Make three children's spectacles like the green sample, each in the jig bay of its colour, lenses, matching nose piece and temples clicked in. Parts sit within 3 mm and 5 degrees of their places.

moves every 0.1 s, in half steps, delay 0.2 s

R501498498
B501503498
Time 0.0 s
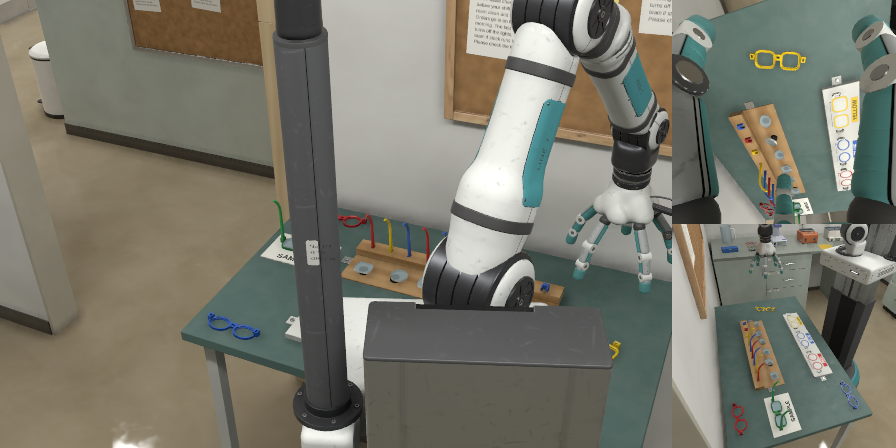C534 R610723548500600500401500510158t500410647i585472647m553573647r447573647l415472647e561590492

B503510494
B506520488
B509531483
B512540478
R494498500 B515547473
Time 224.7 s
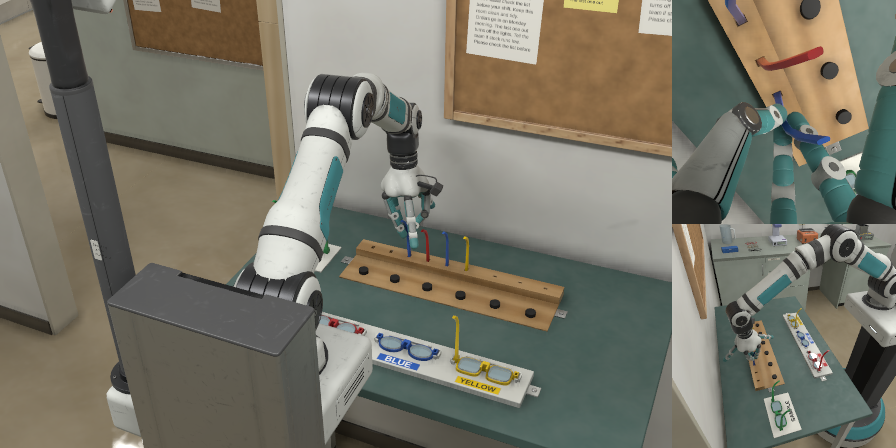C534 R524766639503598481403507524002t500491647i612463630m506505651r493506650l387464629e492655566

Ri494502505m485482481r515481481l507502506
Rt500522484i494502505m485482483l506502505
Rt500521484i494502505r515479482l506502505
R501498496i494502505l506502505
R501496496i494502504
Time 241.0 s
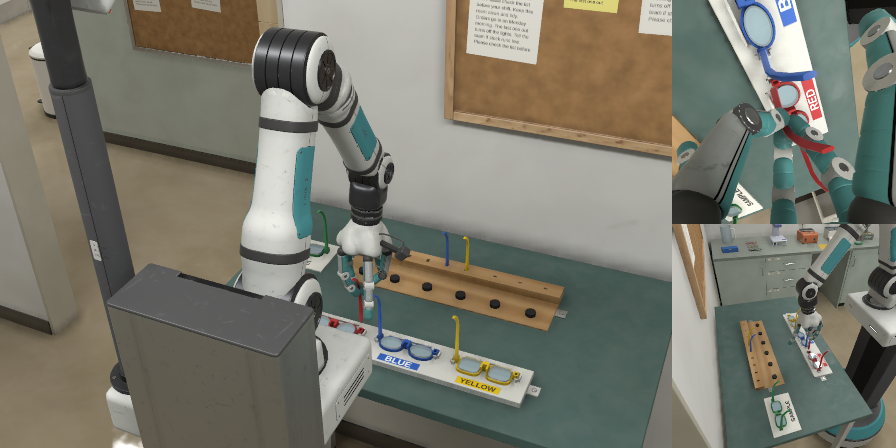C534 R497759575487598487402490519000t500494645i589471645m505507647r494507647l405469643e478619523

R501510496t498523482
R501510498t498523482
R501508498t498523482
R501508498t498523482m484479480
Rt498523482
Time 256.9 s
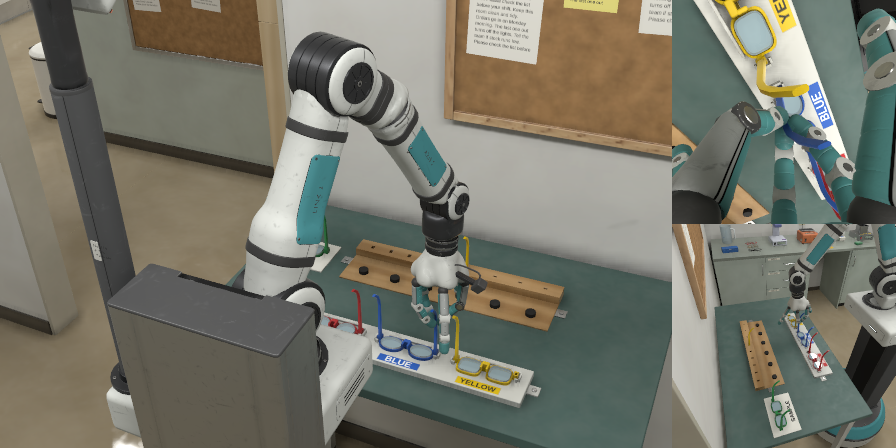C534 R533763557495599488404498527004t500492646i589471645m507508647r494509648l400467640e491621520

Rt500498499m501502499r498502499
Rt500492500i508497496m503506500r496505499l496499497
Rt500490501i513496492r496506499l492497493
Ri513496492r497504500
Ri513496491l494498495
hold
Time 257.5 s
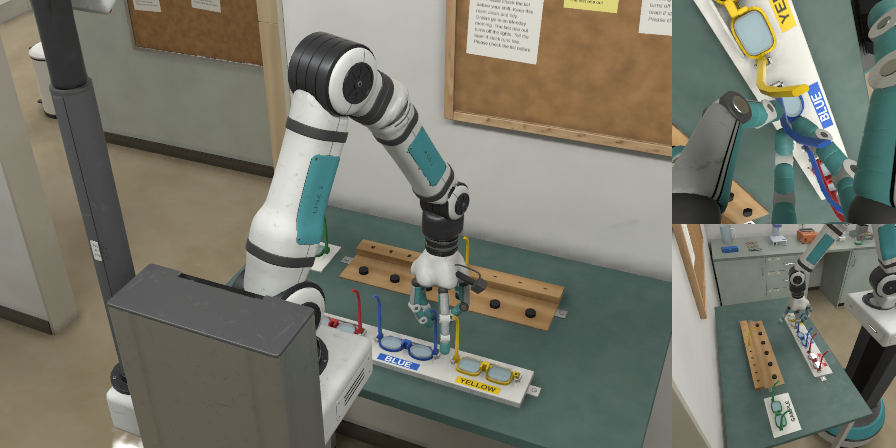C534 R533763557495599488404498527019t500483646i599468639m510513646r490515646l397466638e491621520

Ri507498495m500501500l490497491
Ri505498496
Ri505498496
Rl495498495
Rl498499498
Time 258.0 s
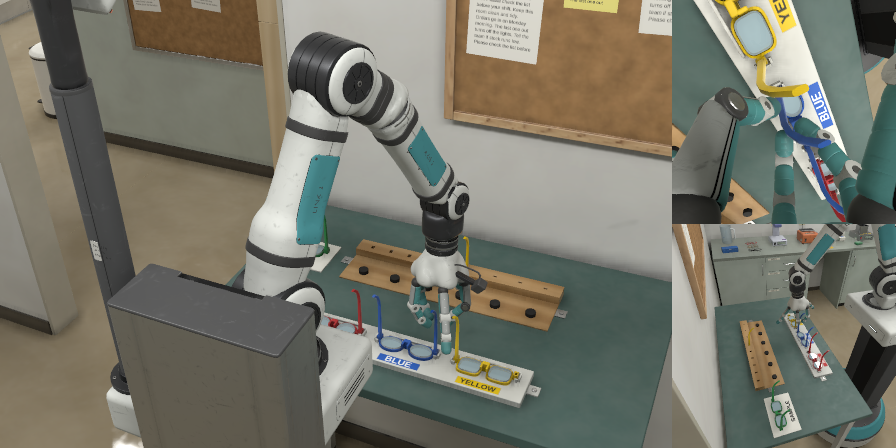C534 R533763557495599488404498527021t500482646i610464632m511515646r489515646l392465633e491621520

R500498500l498499498
R502488515
R503476534l496499496
R507456558
R513444576501500498500
R523454591l497499498
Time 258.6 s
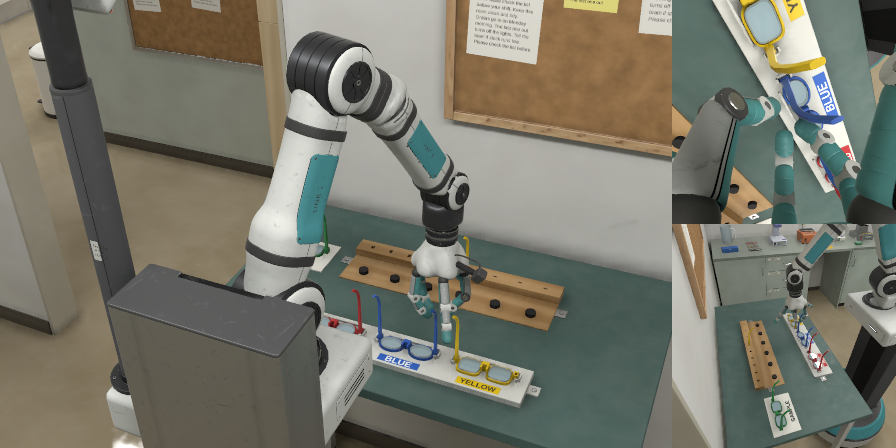C534 R533759563495599488404498527021t500482646i613463629m511515646r489515646l391464633e491621521

R533474600502498499500
R540486606503498497500l496499496
R540490606
R540490606502500499500l498500498
R540490606503498497500
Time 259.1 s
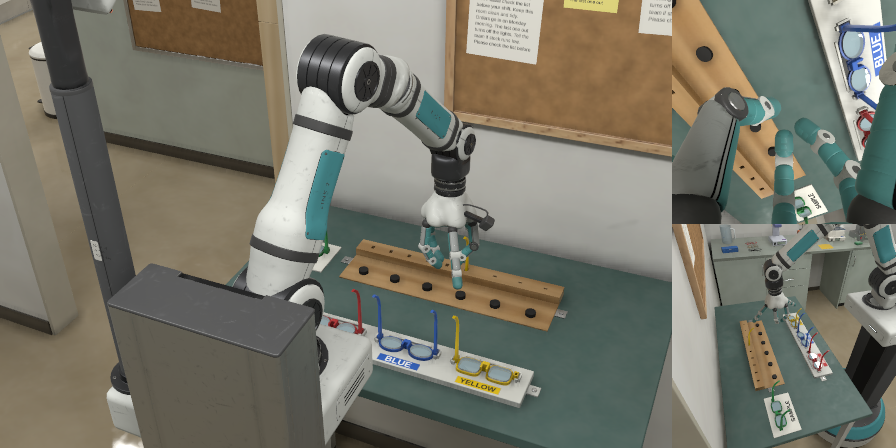C534 R543750593498599488403501526021t500482646i613463629m511515646r489515646l388463629e495628534

R540490604
R539496602503500497500
R533518584503500497500
R525540563
R514546533
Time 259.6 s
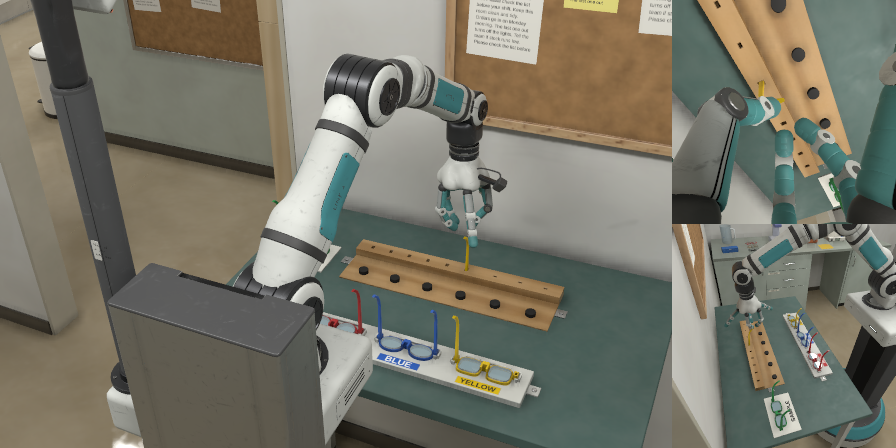C534 R553750622500599489403503525021t500482646i613463629m511515646r489515646l387464629e503644551

R504538507
R499520496
R499506496
hold
hold
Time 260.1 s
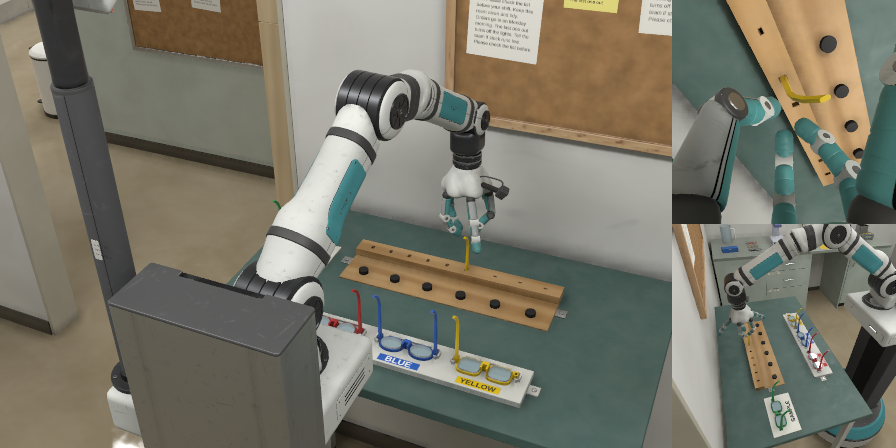C534 R555759626500599490403503525021t500482646i613463629m511515646r489515646l387464629e505650556

R505518489498498501500
R507536481498496501500
R505536481498498501500
R503522482
R501510488
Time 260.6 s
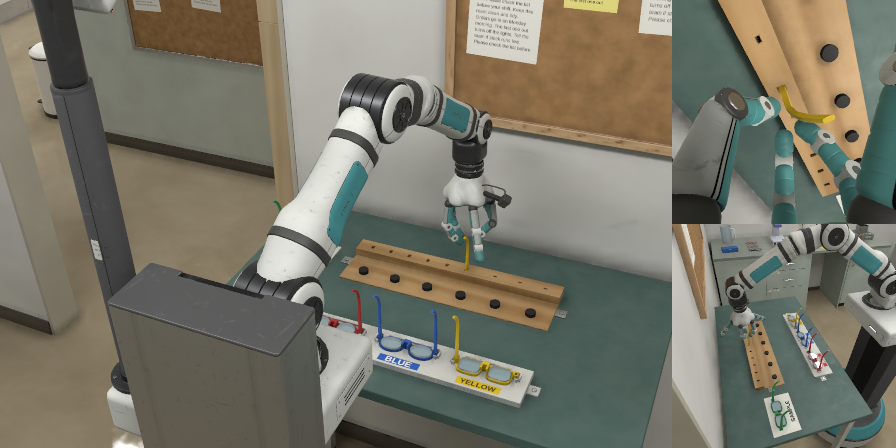C534 R556764624500599488403502524021t500482646i613463629m511515646r489515646l387464629e506652556

R500500494
hold
Rt500501500m499499500r500499500
Rt500504500m497496500r502497500
hold
Rt500504500m497496500r503496500
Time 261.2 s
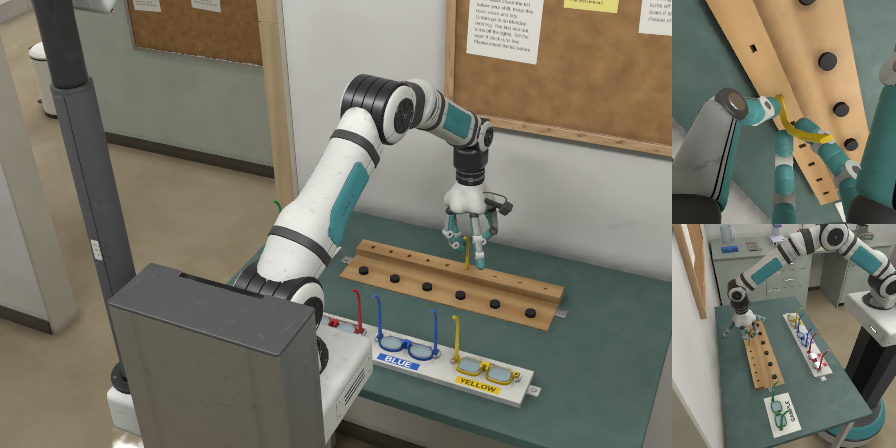C534 R556766622499599488403502524021t500482646i613463629m511515646r489515646l387464629e507653556

Rt500504500m497496500r503496500
Rt500504500m497496500r503496500
Rt500504500m497496500r503496500
Rt500504501m496495501r503496500
Rt500504501m495494502r504495501
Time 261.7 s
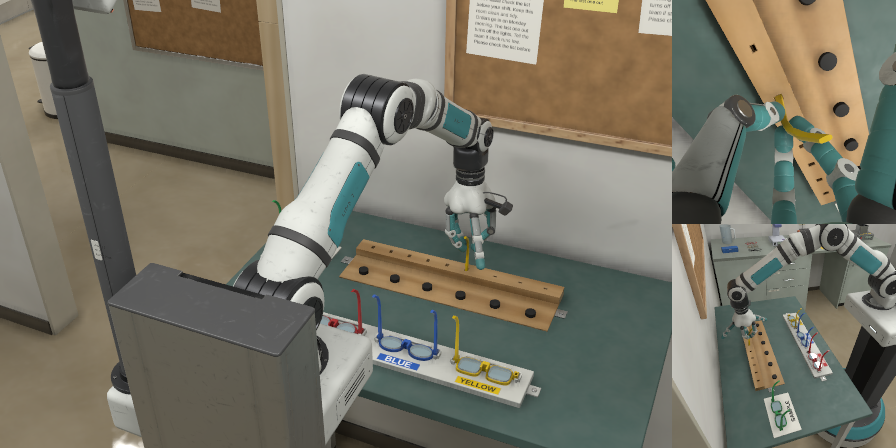C534 R556766622500599488403502524007t500489646i613463629m507509647r493509647l387464629e507653556

Rt500499500m496496501r505494501
Rt500508494i499501501m493492492r507493494l502500502
Rt500517488i496502504m489486486r510487487l504501504
Rt500526481i494502505m485483481r514483481l506502505
Ri494502505l506502505
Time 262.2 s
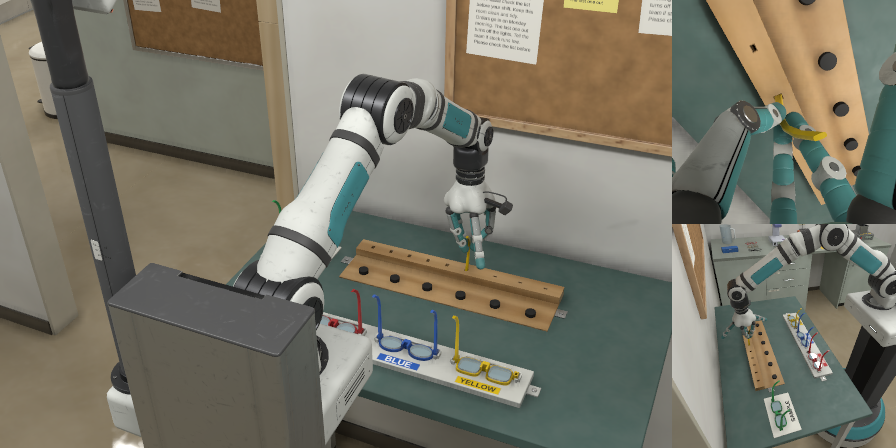C534 R556766622499599488403502524001t500490647i612464630m505504649r494506649l388464629e507653556

Ri494502505m486483484r514482483l506502505
Ri494502505r514481483l506502505
Ri494502505r514480482l506502504
Ri494502504l506502504
Ri497501502l506502504
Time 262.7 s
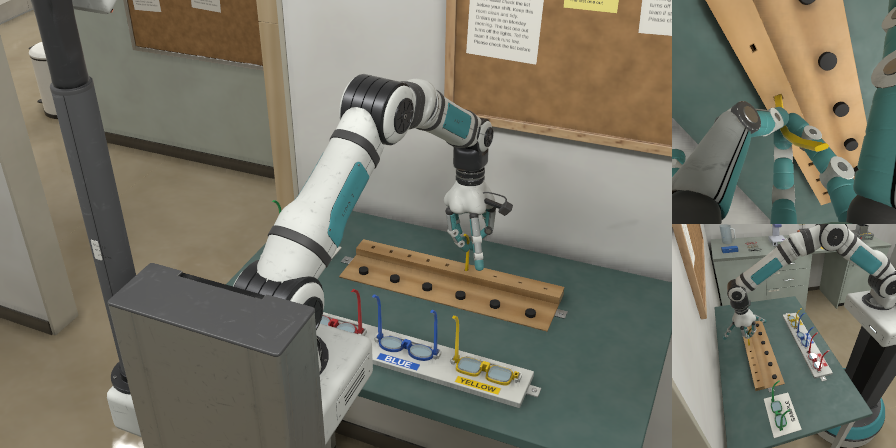C534 R556766622499599488403502524000t500493645i604466636m505504647r494507647l396466636e507653556

R501496498l507502504
R501480496i497501502m486484485l507502504
R499464496
R499458496t500523483l505502503
R499460498
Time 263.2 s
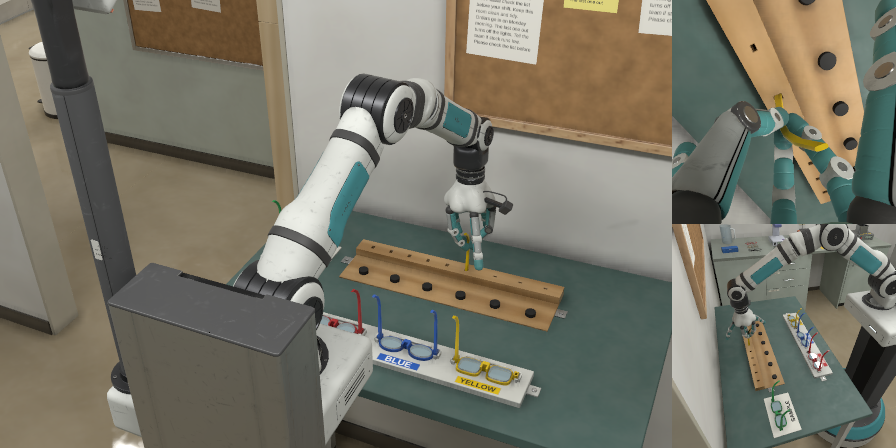C534 R556765622499599488403502524000t500493645i599468641m505504647r494507647l405469642e507652556

R501476498
Rt500521484r515478481
R501498498
hold
R500498494
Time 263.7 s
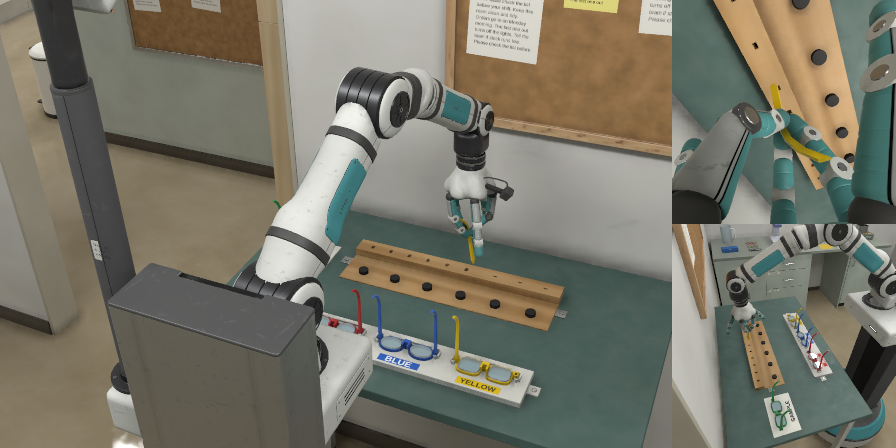C534 R556757622500599488403502524000t500495644i596469642m504505647r493507647l410471645e506649554

R502498476499498502500
R509496453501496504500m486485486r516478481
R514496423503496505500
R519496399502496507500
R520496387502494507500
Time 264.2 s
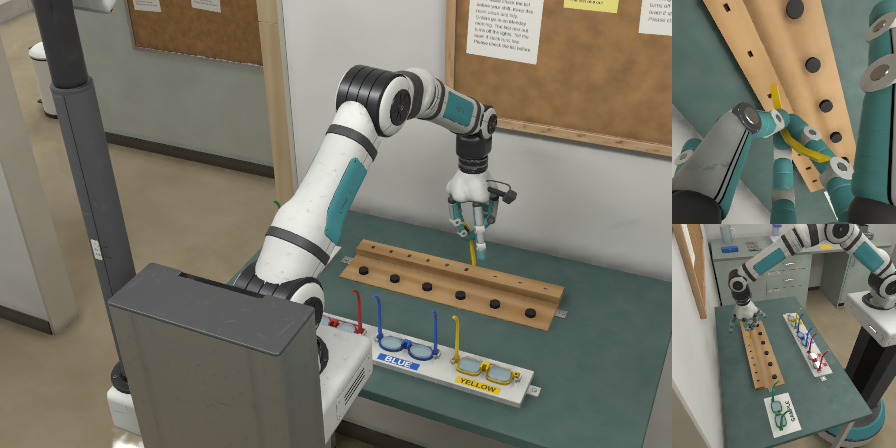C534 R557757615498599488402500522000t500495644i596469642m504505647r493507647l410471645e506644549

R520496387502494507500
R519494389502494507500
R519496389502494507500
R520496387502496507500
R520496387502496507500
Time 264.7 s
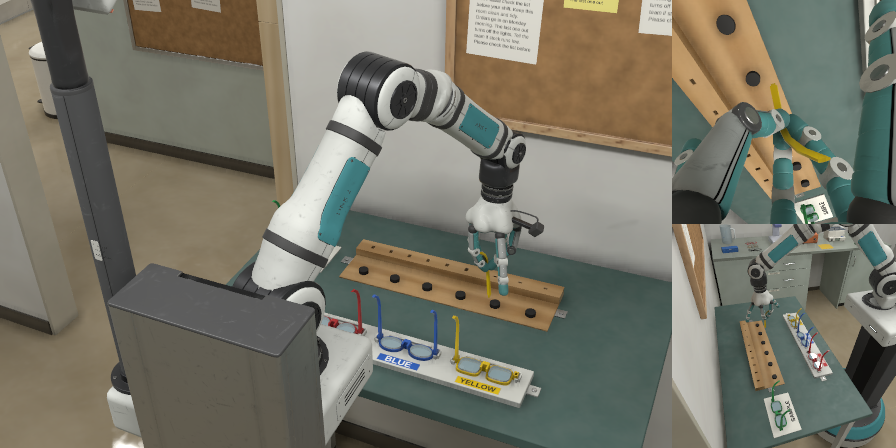C534 R563756585492599491402493516000t500495644i596469642m504505647r493507647l410471645e508633532

R518496389502494507500t499521484m487486487r516478480
R517496391502494507500
R518496393502494507500
R516496401500494506500
R511504428499496504500
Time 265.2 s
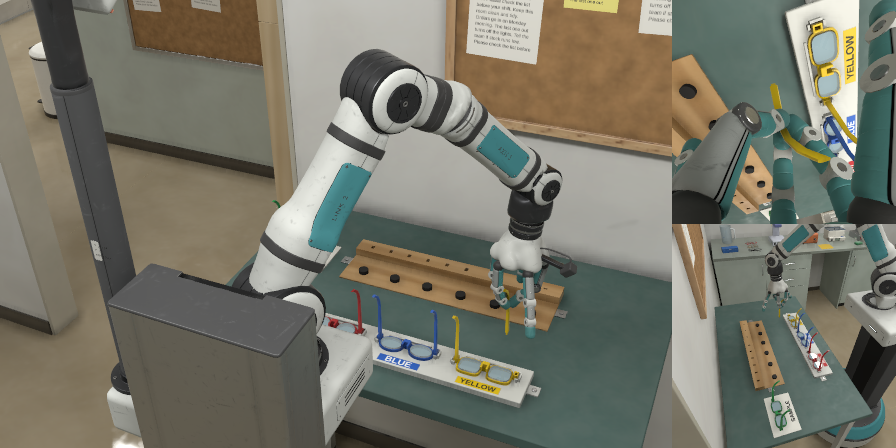C534 R568756554486599494402486511000t500495644i596469642m504505647r493507647l410471645e509628518

R507510460499498502500t499521484r517477479
R503506482
hold
R498498499
hold
